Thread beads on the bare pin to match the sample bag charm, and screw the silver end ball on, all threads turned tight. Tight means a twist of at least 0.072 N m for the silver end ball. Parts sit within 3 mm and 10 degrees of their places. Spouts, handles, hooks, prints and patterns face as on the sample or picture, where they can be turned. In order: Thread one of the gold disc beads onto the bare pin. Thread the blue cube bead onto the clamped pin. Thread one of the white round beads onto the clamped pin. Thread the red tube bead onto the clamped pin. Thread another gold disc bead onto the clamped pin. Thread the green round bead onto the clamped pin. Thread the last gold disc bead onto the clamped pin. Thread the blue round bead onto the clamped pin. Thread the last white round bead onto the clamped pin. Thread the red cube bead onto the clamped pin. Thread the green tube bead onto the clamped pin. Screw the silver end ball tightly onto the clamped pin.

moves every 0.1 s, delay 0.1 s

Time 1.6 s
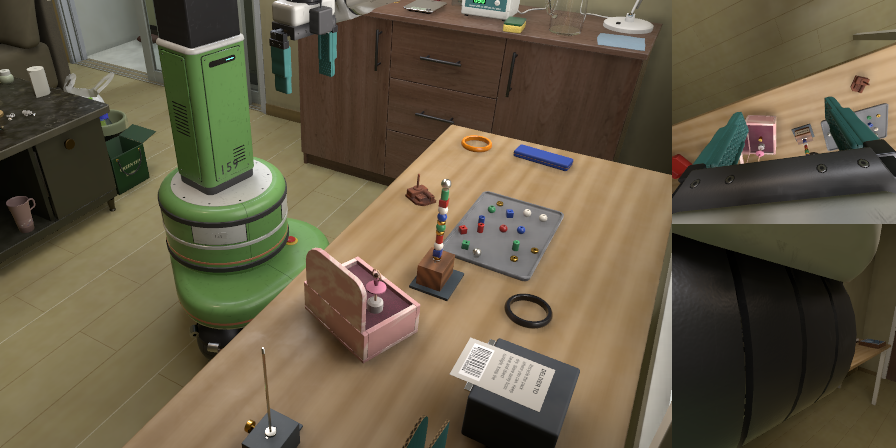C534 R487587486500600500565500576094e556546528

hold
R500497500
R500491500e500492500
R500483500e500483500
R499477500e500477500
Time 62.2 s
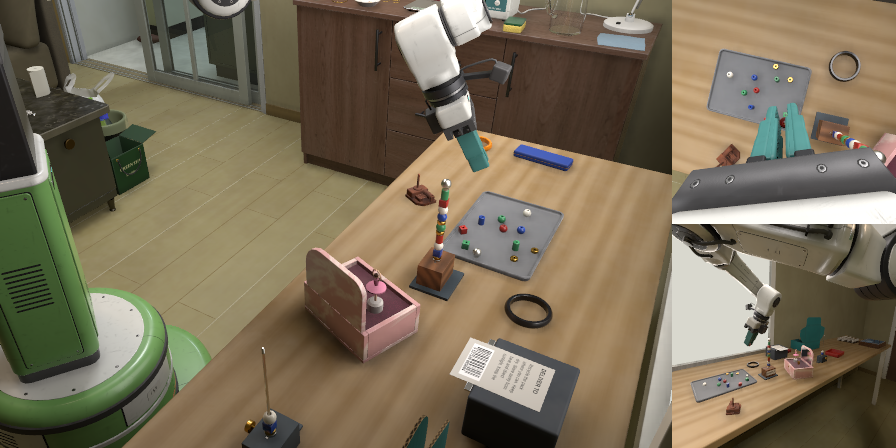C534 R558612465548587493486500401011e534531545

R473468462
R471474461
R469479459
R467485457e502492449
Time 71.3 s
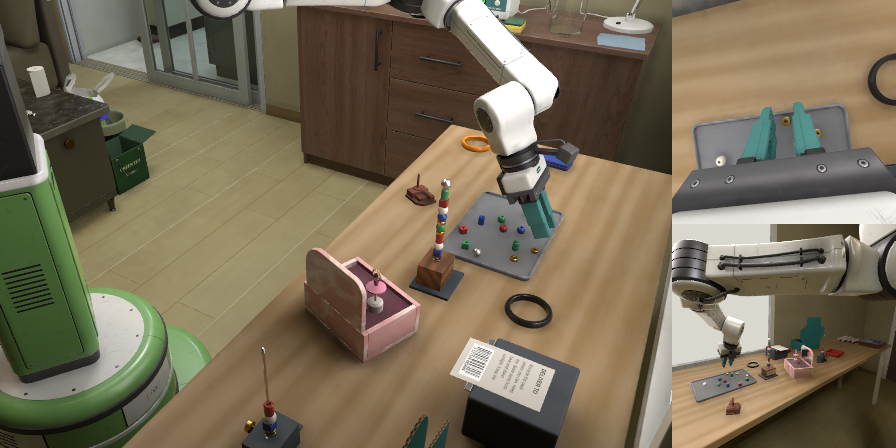C534 R594650466542588476449500414024e537560546

hold
hold
hold
R500503500
R501508501
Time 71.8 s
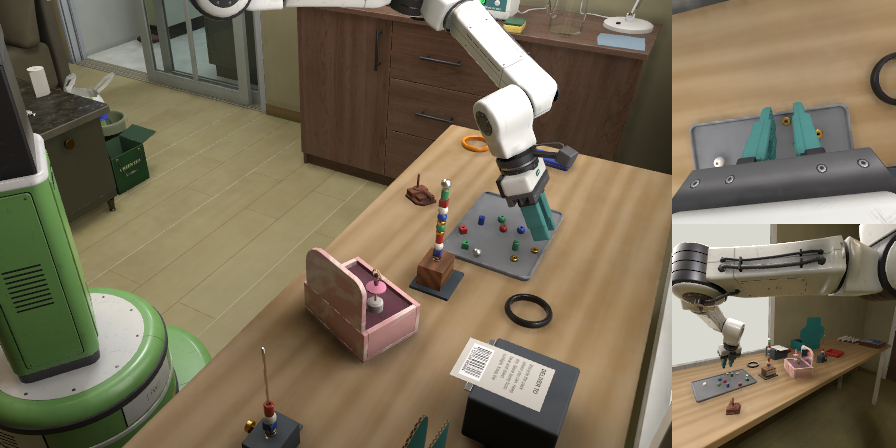C534 R594650466542587476449500414024e537561546

R501515501e500508497
R500519501e500510496
R500517500e500510496
R500512500e500508497
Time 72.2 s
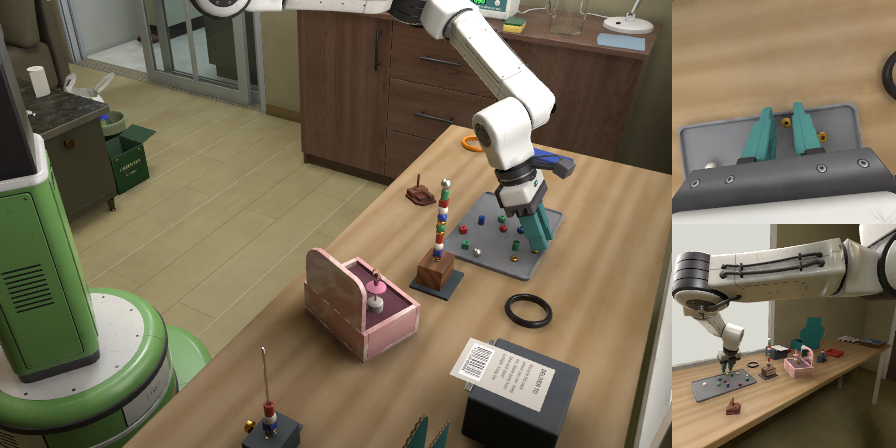C534 R594658466542588476449500414024e537565545

R500505500e500502499
hold
hold
R500500500500500500486
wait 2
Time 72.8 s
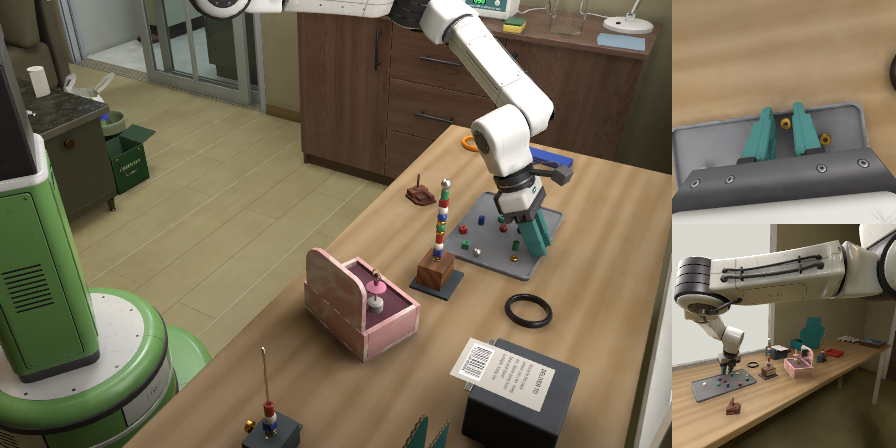C534 R594659466542587476449500414024e537566544

hold
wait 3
R499499500500500500497
R499499500500500500497
R500500500500500500497
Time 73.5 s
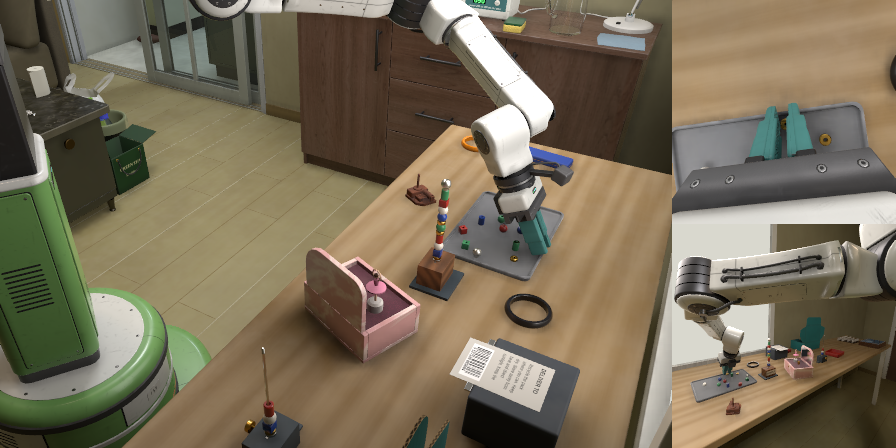C534 R594659466542587476449500414013e537566544

R500500500500500500497
R500500500500500500497
R500499500500500500506
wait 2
R500494500
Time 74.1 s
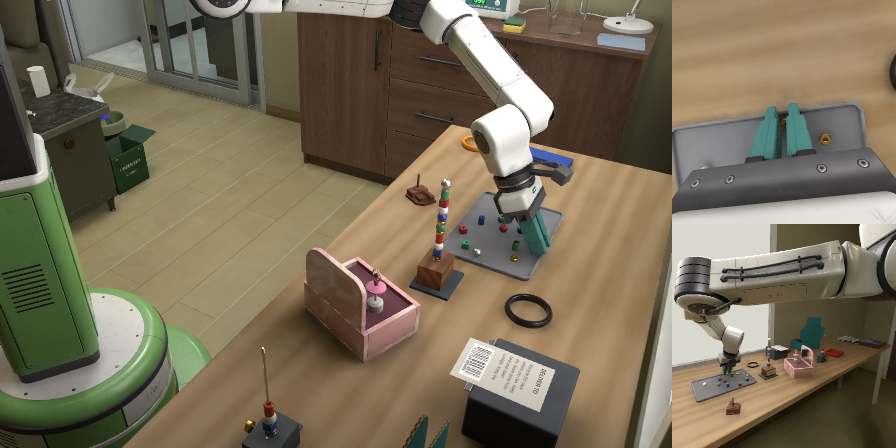C534 R594658466542588476449500414013e537566544

R500486500
R498474498
R495464493
R487459484
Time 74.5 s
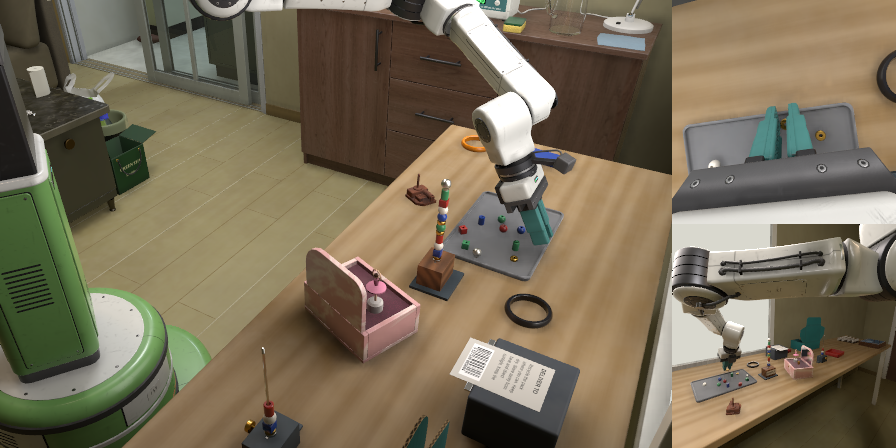C534 R593649465542587475449500414013e537560546

R479459475e504470490
R474461468e505471483
R471464466e504474482
R469467465e504478478
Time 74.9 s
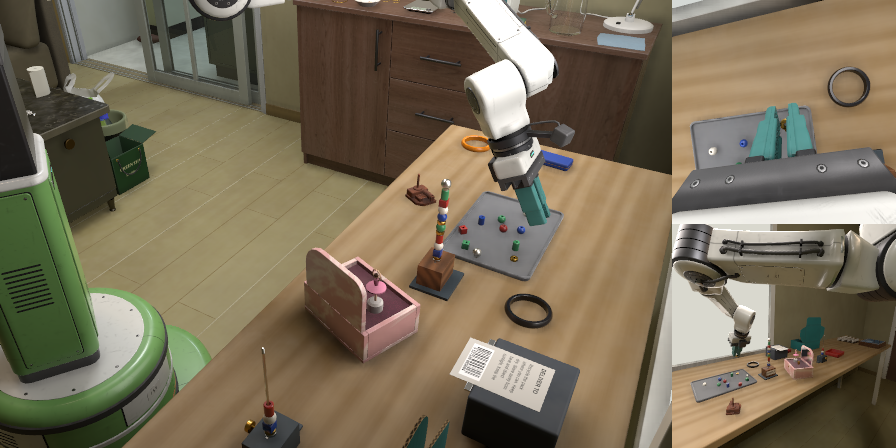C534 R581631451542587476449500414013e538548541

R468469465e503477477
R466471464e503481472
R465472464e502482472
R464475464e501483469
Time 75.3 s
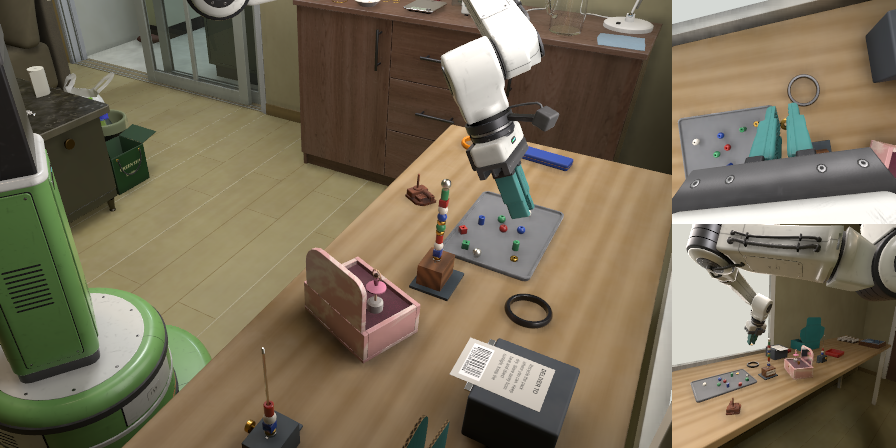C534 R569620438542587476449500414013e539540530

R463476464e500484467
R461479464e499486465
R460480464e498488463
R459483465e496489461
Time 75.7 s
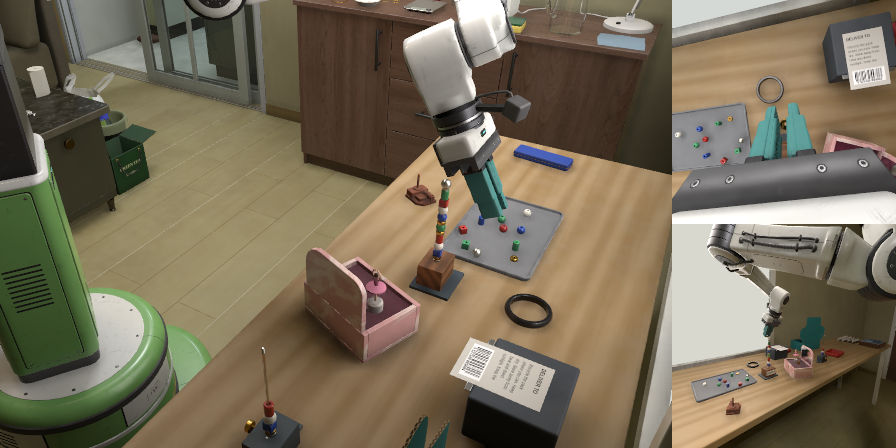C534 R551610421542587476449500414013e539533515

R458485465e494490459
R457487465e493494459
R457489464e491495457
R457490464e488496455
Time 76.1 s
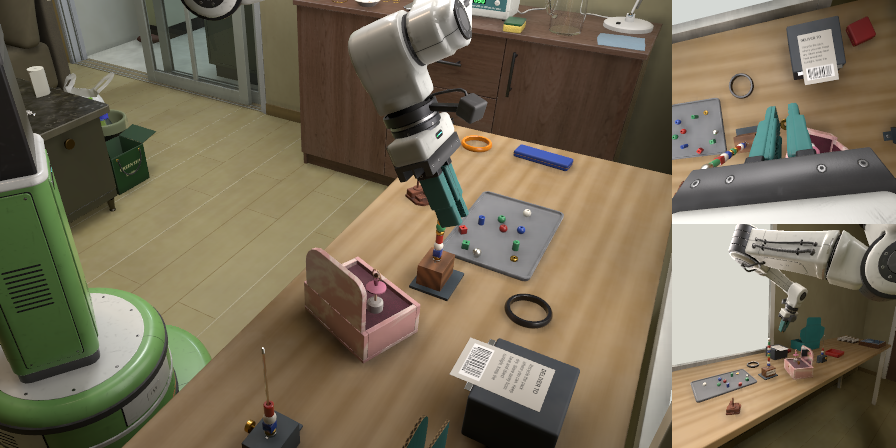C534 R535605408542588476449500414013e536530498

R456491464e486497455
R456493464e483500454
R456495464e481501455
R457497464e478503455
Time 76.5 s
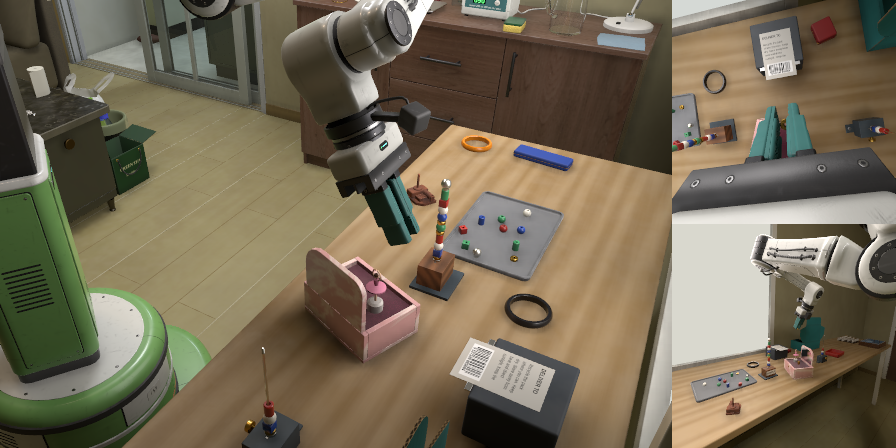C534 R516602393542588476449500414013e529530478

R457497463e475502456
R457499463e472504456
R456499463499500500500e470505458
R456501463
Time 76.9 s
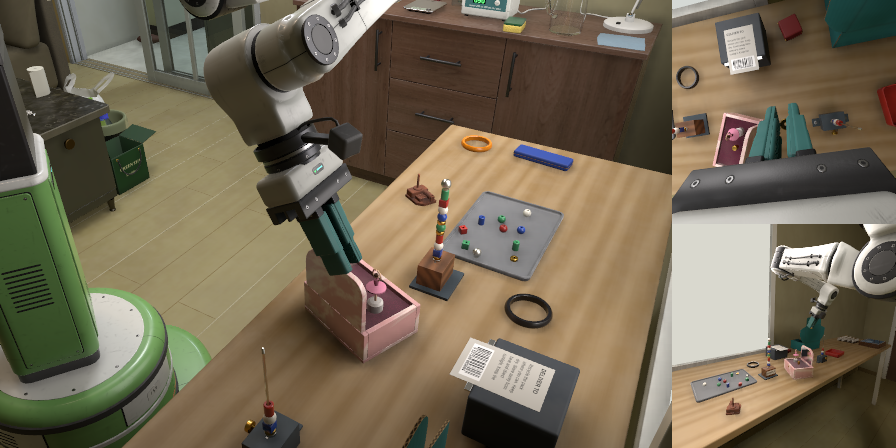C534 R496602376542588476449500414013e517531460

R457503464
R463508469
R471513475
R482515485e483511484
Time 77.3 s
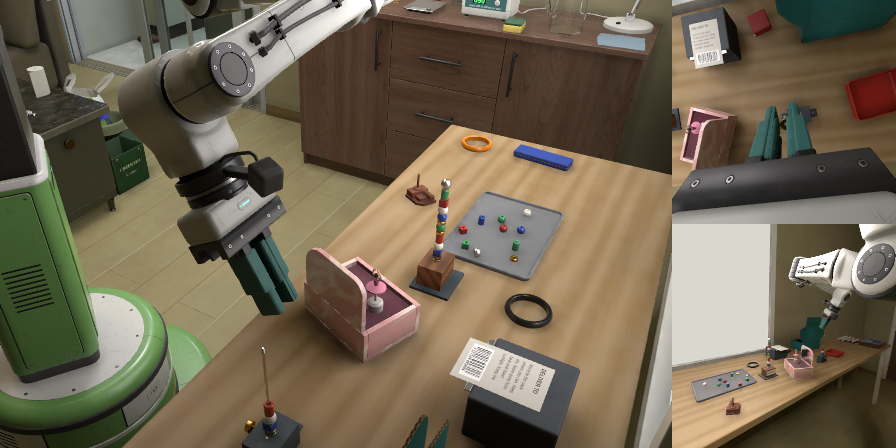C534 R483605365542588476449500414013e504537445

R492513493e491506492
R498508498
hold
hold
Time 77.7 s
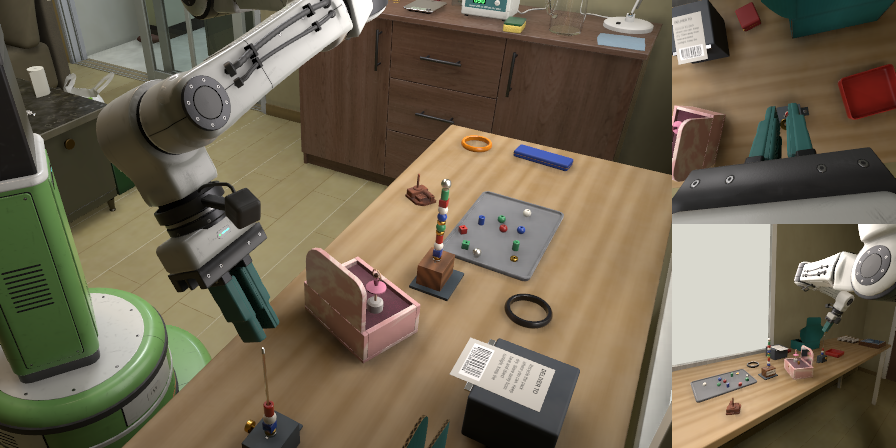C534 R480609363542587475449500414013e502539443

hold
R504502499
R506505498
R506508498
R503509499
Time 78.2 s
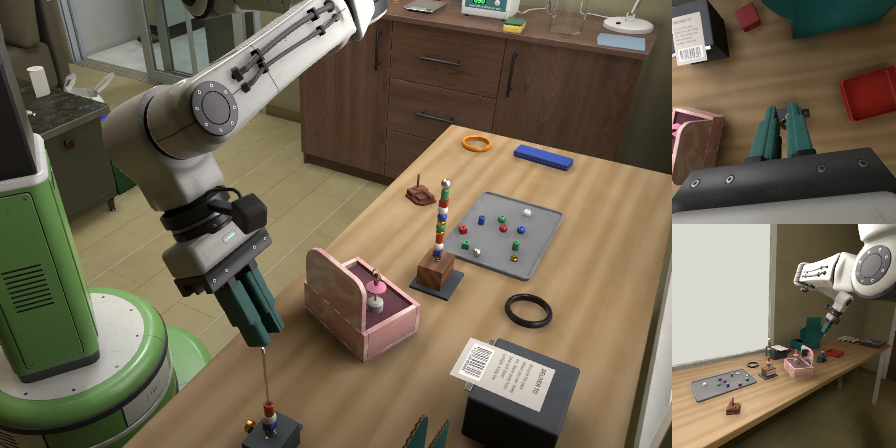C534 R483611362542587475449500414013e502540443

R501510500
R500511500
R500515500
R500520500
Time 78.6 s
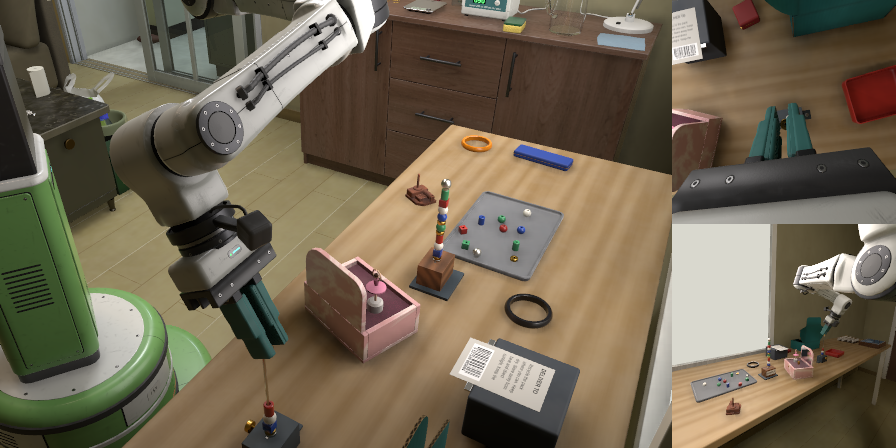C534 R483617362542587475449500414013e502543443

R500527500e497513496
R500532500e496516495
R500533500e497517497
R500531501
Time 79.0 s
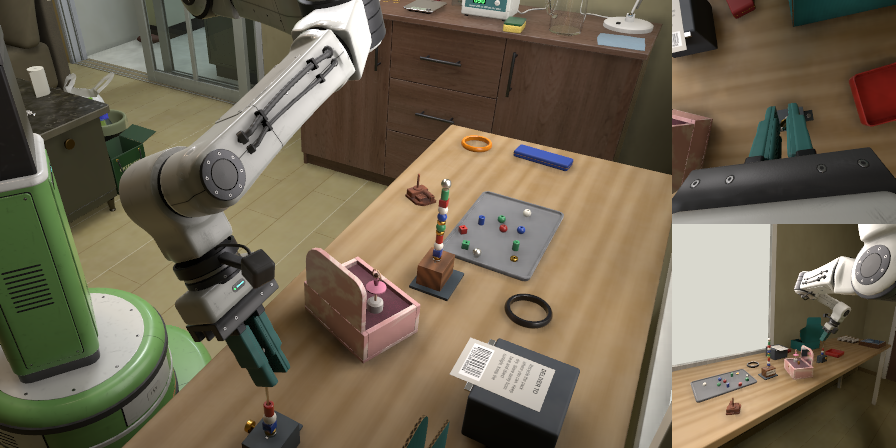C534 R483629362542587475449500414013e501550442

R499523500
R499515500
R499507500
hold
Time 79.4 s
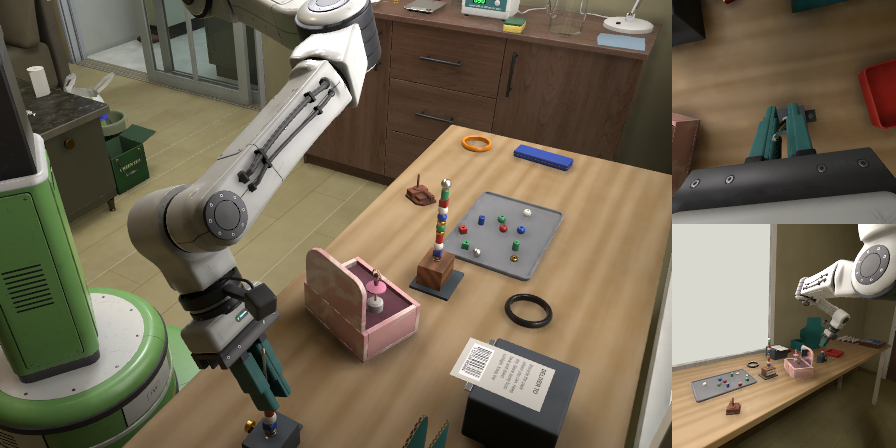C534 R483636362542587475449500414013e500555441

hold
R500499500500500500511
hold
hold
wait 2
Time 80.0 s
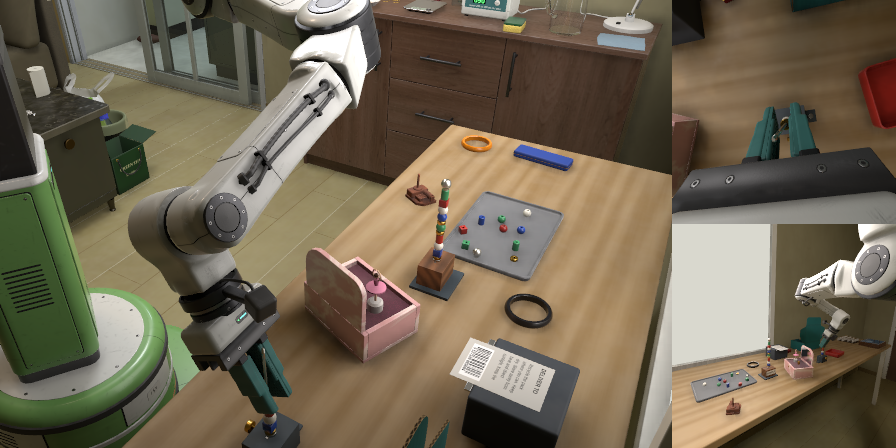C534 R483636362542587475449500414024e500555441

hold
R500499500
R500494500
R500486500
R500473500
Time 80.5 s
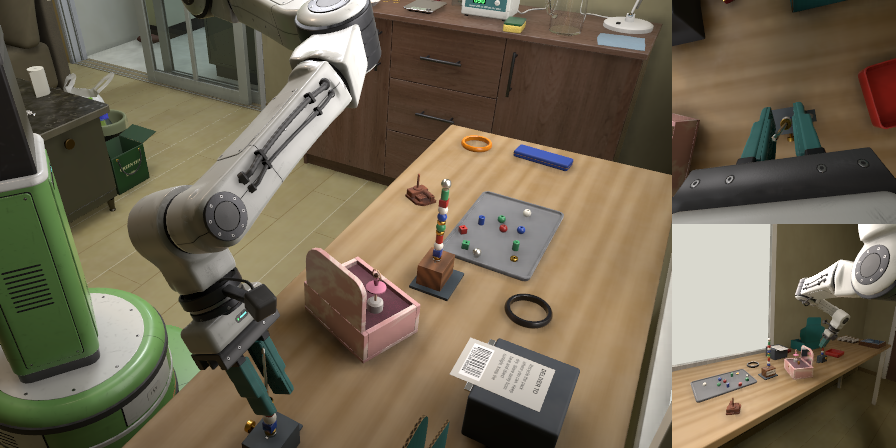C534 R483633362542587475449500414024e501553441

R500462500e503476503
R500452500e503471504
R501448502e505471507
R510454513501499501500e513472514
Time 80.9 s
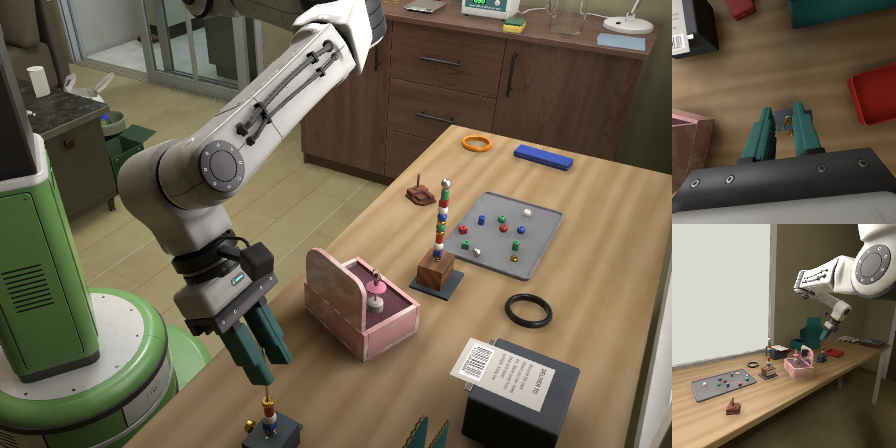C534 R483615362542587475449500414024e503542443

R518463526502497502500e522475523
R526475537502496503500e530480531
R530484543502495504500e534486537
R533490546502495505500e534488541
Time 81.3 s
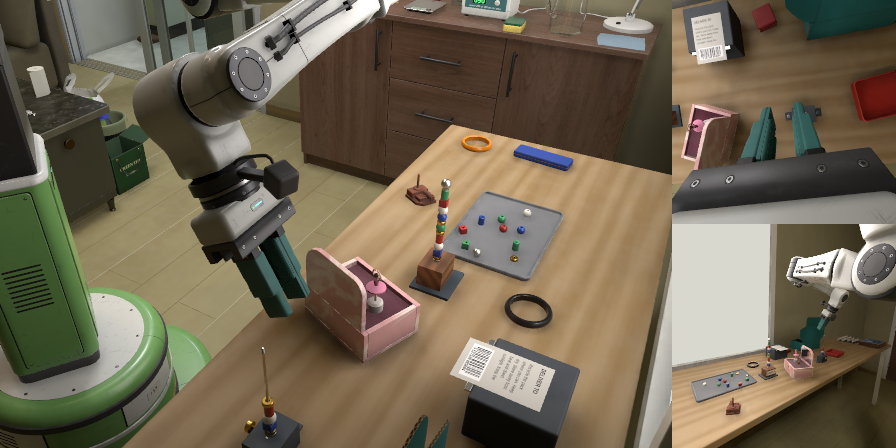C534 R493603376539589479453500412024e514533456

R534492547503495504500
R534493548503495504500
R533494547502495504500
R533494547502495504500e524493549
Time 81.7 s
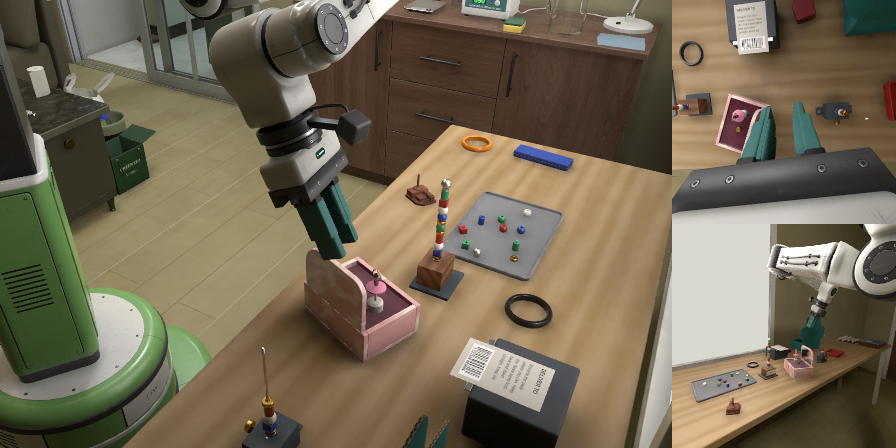C534 R505600393536592484459500409024e527530475

R533495547502496504500e520492550
R533496547502496505500e518495552
R533497547502495505500e515499552
R533498547502495504500e512500553
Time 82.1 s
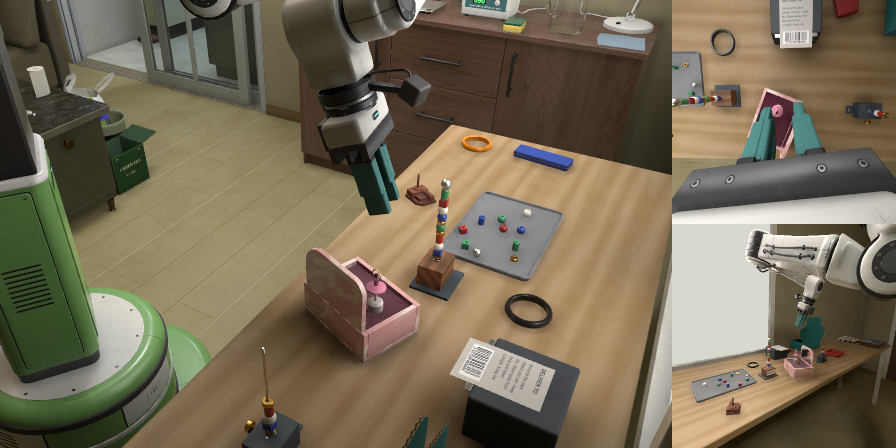C534 R519598413531594488465499406024e535528497

R533499548502495504500e509501554
R533501547502495504500e506503553
R532503547502495505500e503505551
R532505546502495505500e500505549
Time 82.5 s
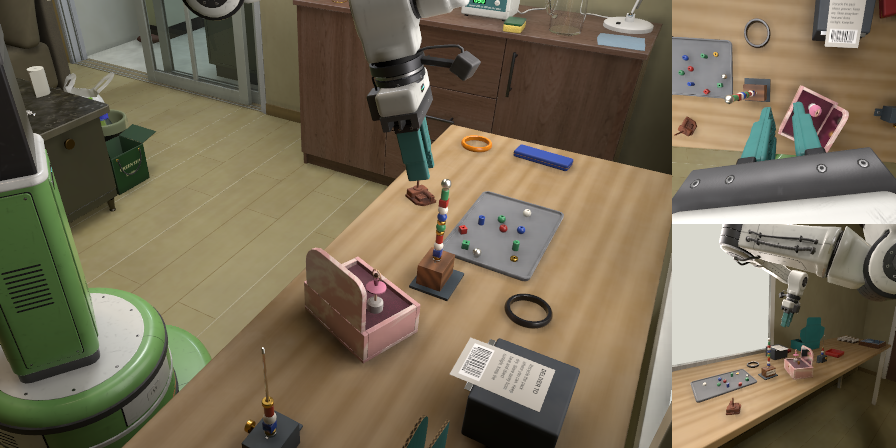C534 R535598435525597493472500404024e538529519

R532508547501495504500
R532512546501496504500
R531516545501496504500
R530521543502495504500e494513538
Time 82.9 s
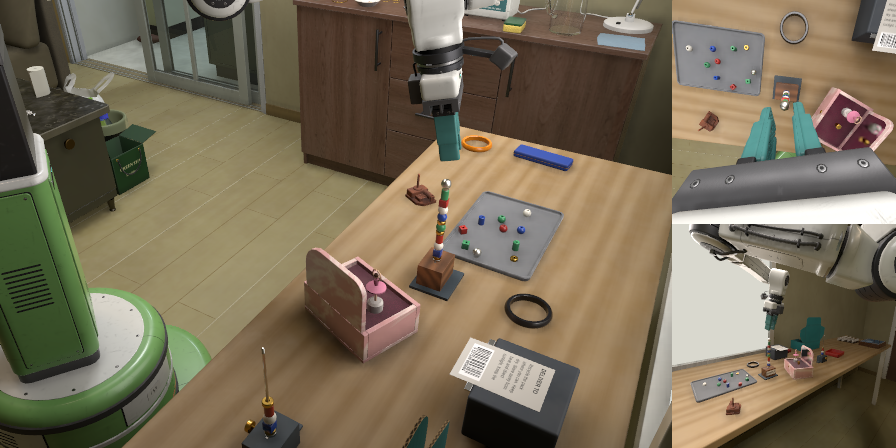C534 R548603455519598495479500402024e537534539

R529525543502495505500e493514534
R529528541501495505500
R528530540501495504500
R526532538501495504500
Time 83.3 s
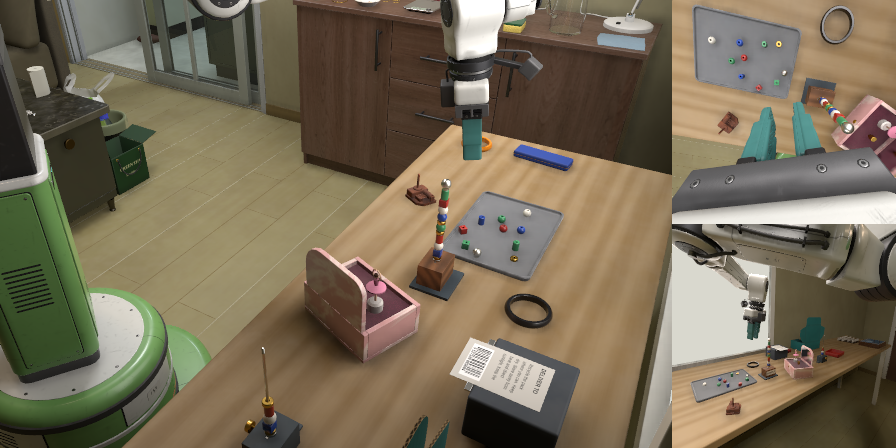C534 R560614472512599498486500401024e534542552

R525534538501495504500e494522519
R525536537500495504500e494521516
R524537535500495504500
R523539534500495504500
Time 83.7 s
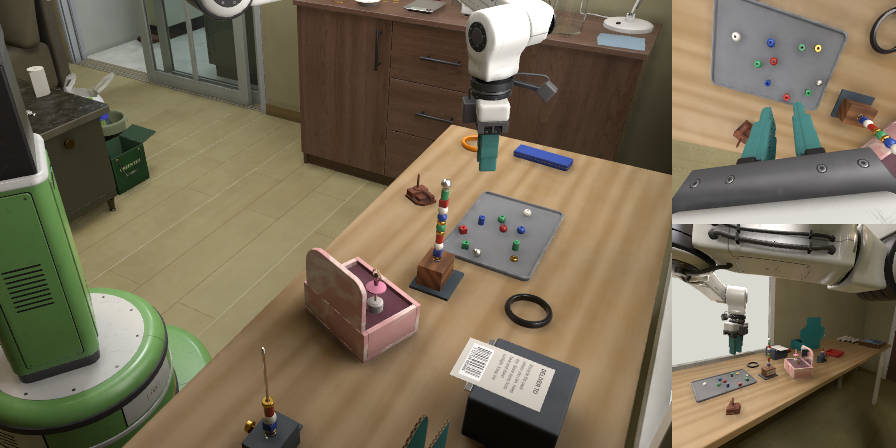C534 R571630488506600499493500400024e531552560

R521539532501496504500
R518539527501496504500e498524501
R513536519500497503500e499521498
R507528511
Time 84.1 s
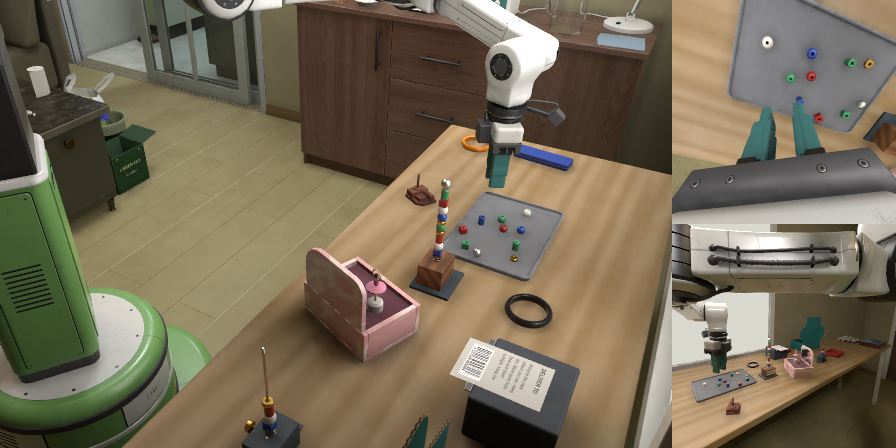C534 R578646499500600500499500400024e530563561

R503519505
R502508501
R500502500
hold
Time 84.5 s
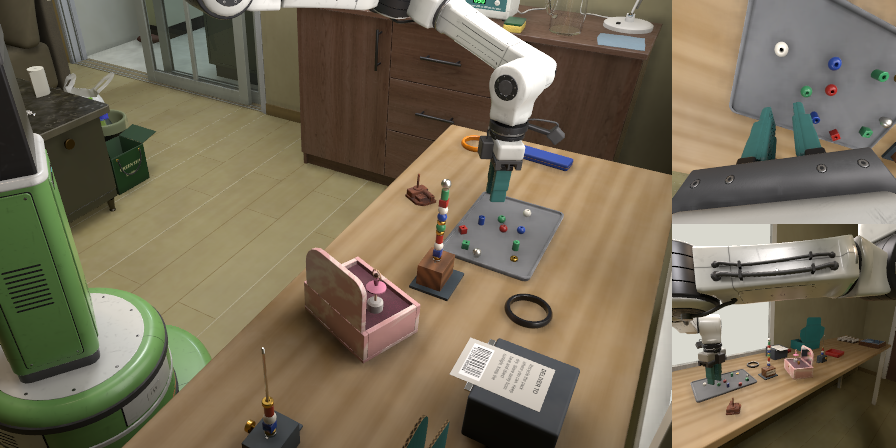C534 R579651500500600500499500400024e530566561

R500499500
hold
R501499497
R502499494
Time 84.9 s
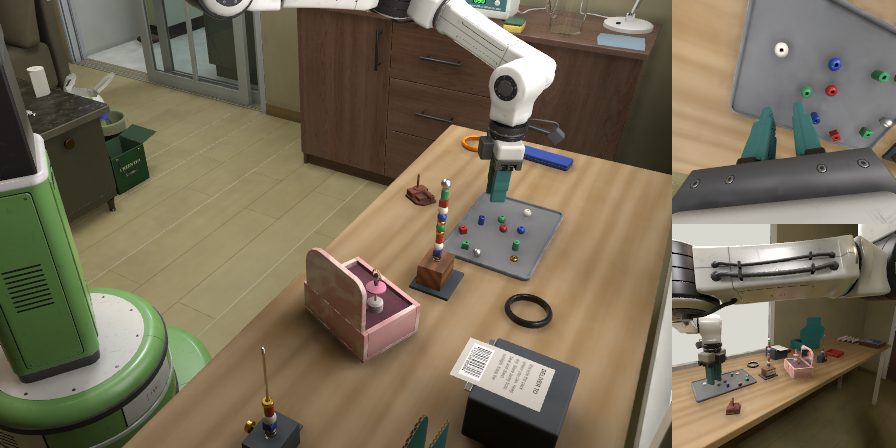C534 R580651500500600500499500400024e530566561

R503500488
R505500482
R506500481
R505500485
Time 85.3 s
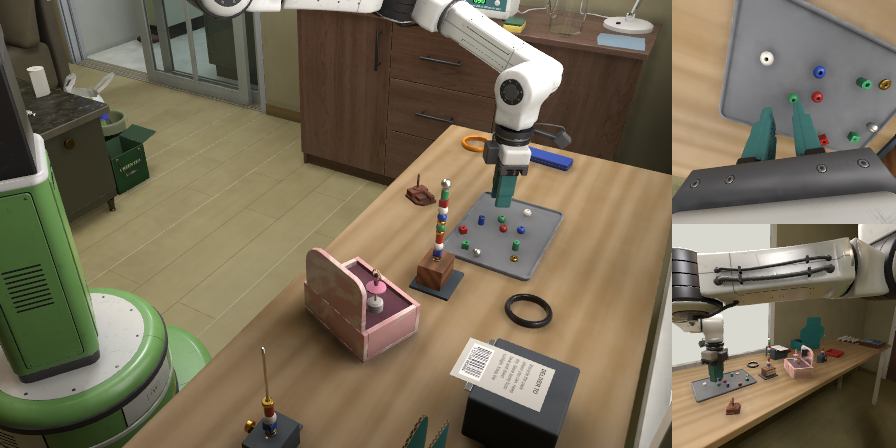C534 R581651494500600500499500400024e532567555

R503500492
R501499496
R500499499
hold
